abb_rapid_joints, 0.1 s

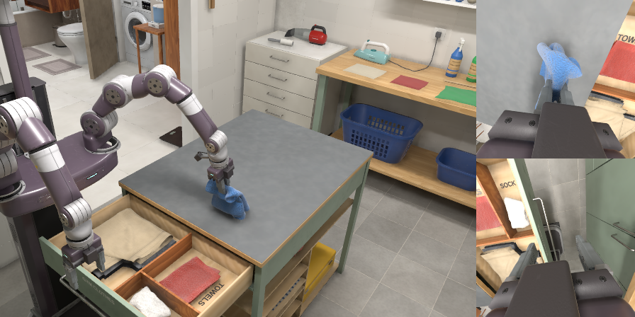R joints -2 32 15 103 0 31 2, 453 -176 981, 0 0 -100, 0 -100 0, 78. L joints 23 37 19 86 -19 33 -7, 473 410 974, 3 21 -98, 1 -98 -21, 17. Torso joints 779. Base. Camera 1283 -611 1911, -50 69 -52, 79 61 4
T_ROB_R: MoveAbsJ [-1.9,32.0,14.7,102.7,-0.4,30.6,2.3], vmax, fine, tool0;
T_ROB_R: g_MoveTo 78.4;
T_ROB_L: MoveAbsJ [23.4,37.3,19.2,85.9,-19.1,32.6,-7.4], vmax, fine, tool0;
T_ROB_L: g_MoveTo 16.8;
Set_torso [779.0];
Set_base [0.0,0.0,0.0];

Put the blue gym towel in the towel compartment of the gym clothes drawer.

T_ROB_R: MoveAbsJ [-1.9,32.0,14.8,102.7,-0.3,30.6,2.2], vmax, fine, tool0;
T_ROB_L: MoveAbsJ [19.4,37.8,22.0,86.1,-25.8,30.5,2.7], vmax, fine, tool0;
T_ROB_L: g_MoveTo 8.7;
Set_base [-0.2,0.0,0.0];
